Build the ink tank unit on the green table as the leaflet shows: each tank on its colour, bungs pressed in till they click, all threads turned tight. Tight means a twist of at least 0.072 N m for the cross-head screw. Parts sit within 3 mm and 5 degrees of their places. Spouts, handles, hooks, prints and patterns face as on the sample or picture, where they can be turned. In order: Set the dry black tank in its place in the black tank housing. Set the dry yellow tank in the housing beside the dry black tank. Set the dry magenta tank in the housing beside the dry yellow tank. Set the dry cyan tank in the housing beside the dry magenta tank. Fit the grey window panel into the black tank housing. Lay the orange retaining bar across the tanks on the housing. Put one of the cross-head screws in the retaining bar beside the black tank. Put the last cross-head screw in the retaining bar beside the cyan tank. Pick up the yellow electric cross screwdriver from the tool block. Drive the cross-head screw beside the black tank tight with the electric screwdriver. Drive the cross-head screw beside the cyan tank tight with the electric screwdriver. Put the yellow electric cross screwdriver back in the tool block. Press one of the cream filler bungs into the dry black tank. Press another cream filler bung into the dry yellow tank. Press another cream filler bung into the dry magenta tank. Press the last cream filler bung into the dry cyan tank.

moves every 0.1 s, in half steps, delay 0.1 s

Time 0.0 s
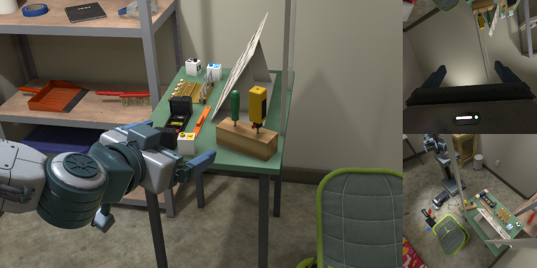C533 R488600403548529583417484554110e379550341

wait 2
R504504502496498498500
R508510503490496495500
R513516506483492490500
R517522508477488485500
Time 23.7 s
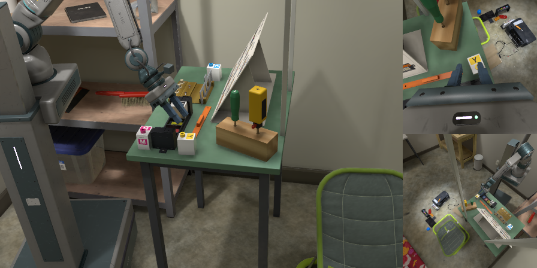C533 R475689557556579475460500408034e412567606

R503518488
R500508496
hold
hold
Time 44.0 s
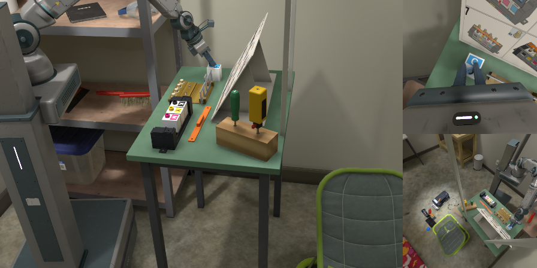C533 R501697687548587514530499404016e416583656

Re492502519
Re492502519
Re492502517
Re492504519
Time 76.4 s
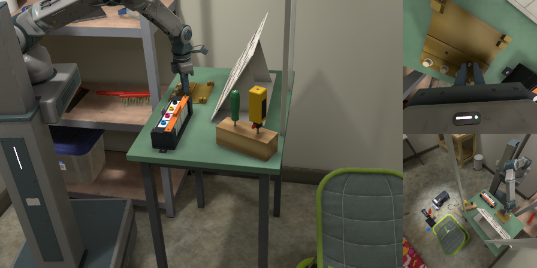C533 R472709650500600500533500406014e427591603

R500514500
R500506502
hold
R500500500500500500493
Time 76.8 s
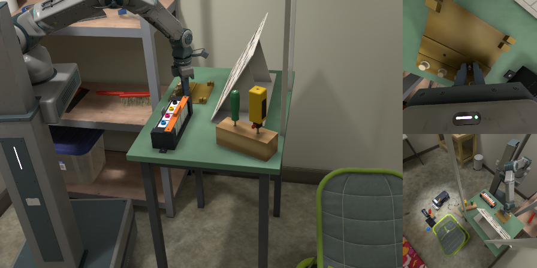C533 R472711650500600500533500406014e428592604

hold
hold
hold
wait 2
R498482500e494484503
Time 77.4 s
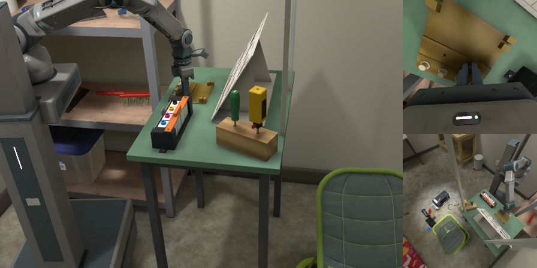C533 R472711650500600500533500406008e428592604

R498464496
R496446477500504500500
R493440451500510500500
R490440422500516500500
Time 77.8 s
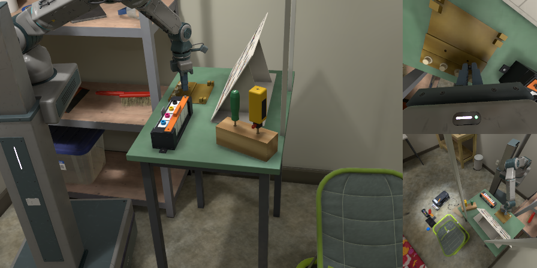C533 R471700644500600500529500404008e423585600

R486448404500518500500
R488458394500520500500
R488464390500520500500
R486468388500522502500
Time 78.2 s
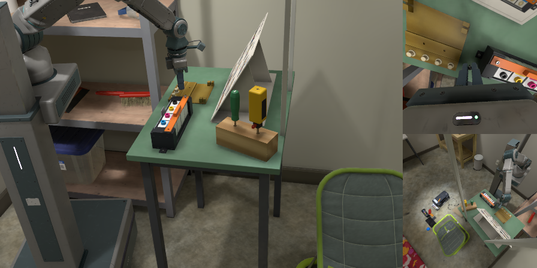C533 R469692625500600500517500402008e414576587

R484472388500524502500e453472451
R486476388500524500500
R486482388500524500500
R484486386500522500500
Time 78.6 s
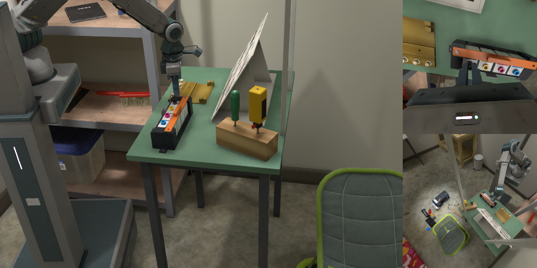C533 R466687602500600500501500400008e404571577

R487488384498522500500
R486492386498522500500
R486498386500520500500
R486510392500518500500
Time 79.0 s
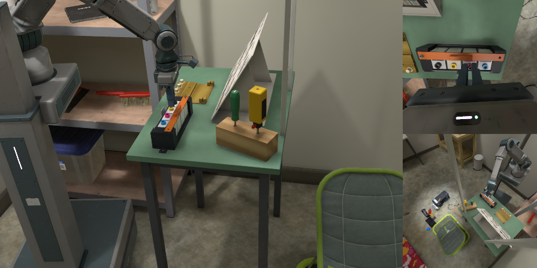C533 R463686576500600500484500401008e396571567

R488520404500514500500
R493528437500510500500e496520477
R496530463500506500500
R497520488
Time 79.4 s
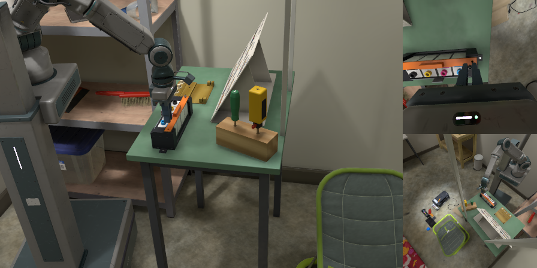C533 R462692564500600500478500403008e394575561

R498508496498502500500
hold
hold
hold
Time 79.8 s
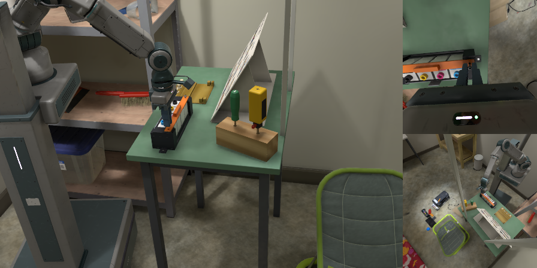C533 R462692564500600499477499403008e395576561

hold
R500502500
R500506500
R500510500
R500510502
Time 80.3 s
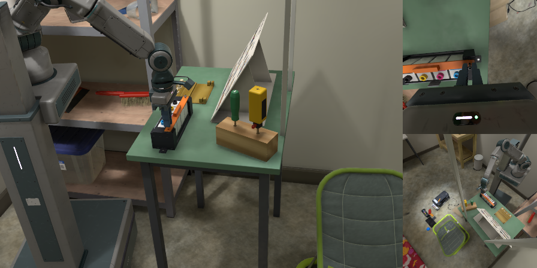C533 R462693564500600499477499403008e395576561

R500510502
R500512500
R500512500
R500512500
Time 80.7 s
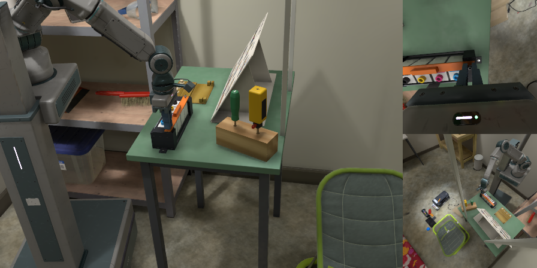C533 R462695564500600499477499403008e396578561

hold
hold
hold
R500500500500500500512
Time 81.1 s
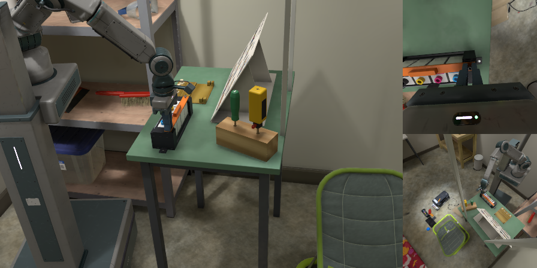C533 R462696564500600500477499403008e397578561

hold
hold
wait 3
R500484500
R502466500
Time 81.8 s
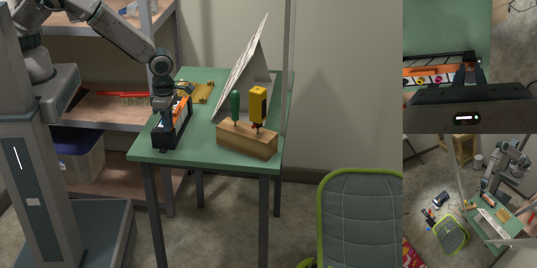C533 R462695564500600500477499403020e396578561

R512446497498502498500
R527436495497504494500
R552426488493508491500
R570426486493512489508
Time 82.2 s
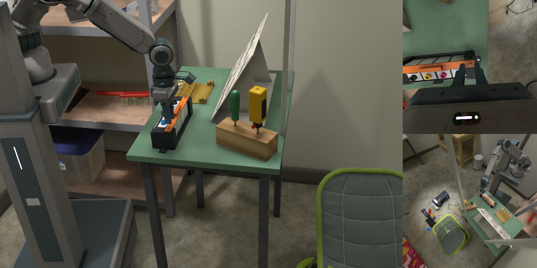C533 R465685563503600498475498403020e394572563

R586428483492514485500
R591434482490516483514
R593438480490516483500
R595440482490516481511
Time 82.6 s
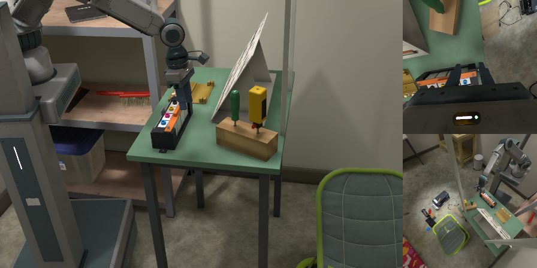C533 R483670559512599491465495407039e398572568

R597444480492516481500
R599446481492516479511
R601450479492516479500
R601454479490516481500
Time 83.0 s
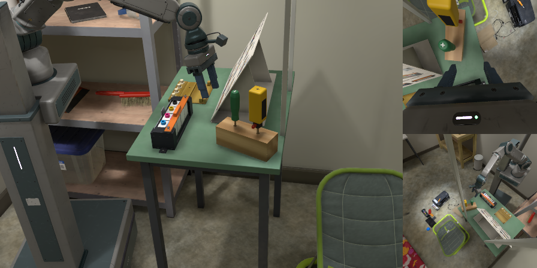C533 R505658555525595482453496412061e406577573

R603458479492514481500
R603462479494512481500
R595476478496510483500
R583490481495510487503
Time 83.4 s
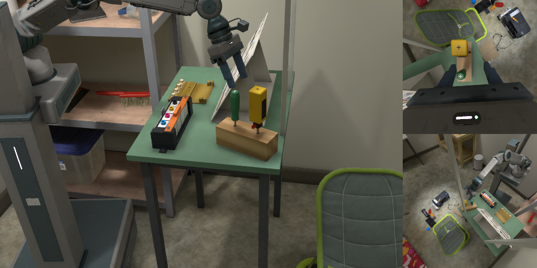C533 R526650551534591476444499417061e419591580

R562506487495506489500
R539518492497504492500
R517516494
R506508497
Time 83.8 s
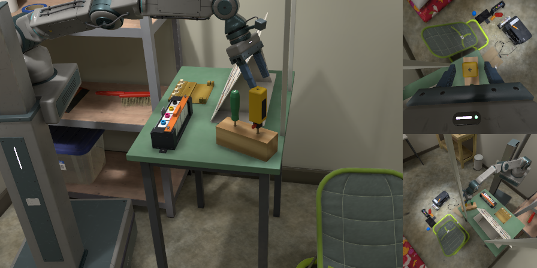C533 R535653549538588473442500419064e427604586

hold
hold
R498502500
R498514500
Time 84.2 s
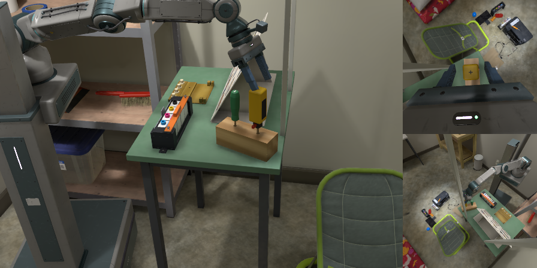C533 R535653549538588473442500419064e427605586

R500526500500502500500
R502536500
R502542502
R500542500
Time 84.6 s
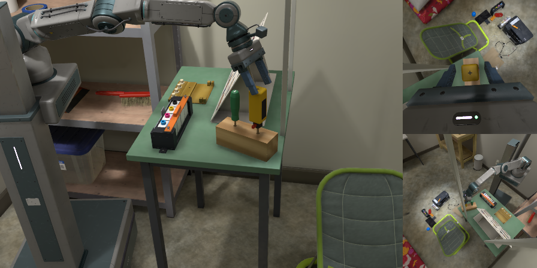C533 R535660549538588473441500419064e427606585

R498542500
R500540500
R500534500
R500520500
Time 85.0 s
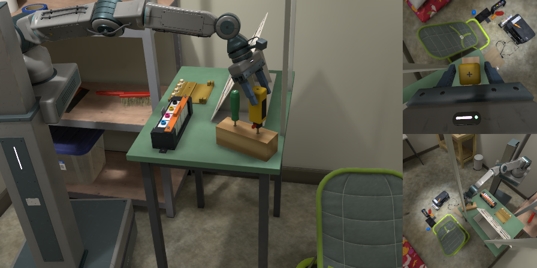C533 R535668549538588473441500419064e427609583

hold
hold
R500498500500500500468
hold
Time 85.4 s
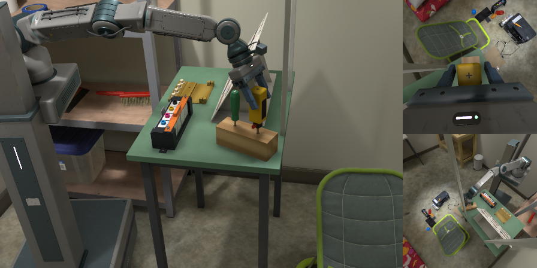C533 R535669549538588473441500419063e427609583

hold
hold
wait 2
R498484500
R498466500
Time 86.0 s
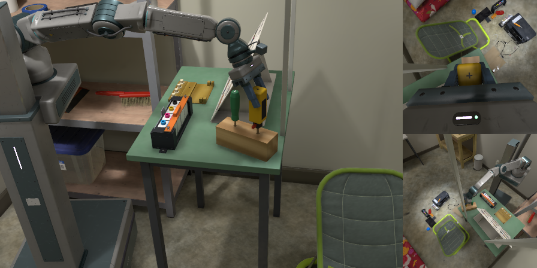C533 R535669549538588473441500419042e427608583

R498444500
R498434500
R500432500
R500434504
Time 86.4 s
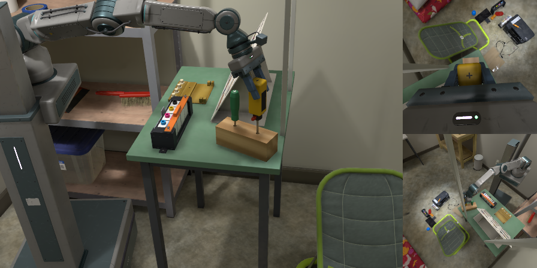C533 R535658549538588473441500419042e427606585

R498434518
R494434536
R480438554498496500500e472412503
R465442565500494502500e452390501
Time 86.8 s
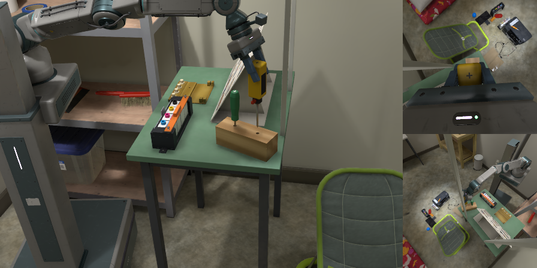C533 R534646554538588473441500419042e424596587

R448446571500492502500
R439450580502488502500
R430458587500486502500
R426460586500486500500
